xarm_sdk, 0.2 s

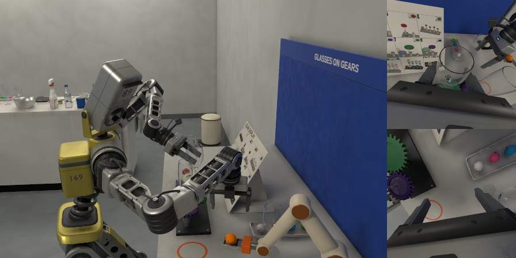R 431 -335 143, 11 23 -97, 89 -46 0, 107. L 380 -111 242, 71 -49 -50, -57 -82 0, 62. Base. Camera 5 -1307 769, 28 91 -31, 95 -30 -2
right.set_servo_cartesian([430.7, -335.5, 142.8, -179.7, -14.7, 62.9])
right.set_gripper_position(830)
left.set_servo_cartesian([380.4, -110.9, 242.3, -180.0, -59.9, -34.8])
left.set_gripper_position(478)
base.move(0.0, 0.0, 0.0)

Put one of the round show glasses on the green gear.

right.set_servo_cartesian([430.7, -335.4, 143.1, -179.7, -14.8, 62.9])
left.set_servo_cartesian([365.4, -125.5, 224.1, -180.1, -60.0, -36.9])
left.set_gripper_position(456)
base.move(-0.2, -0.1, 0.0)
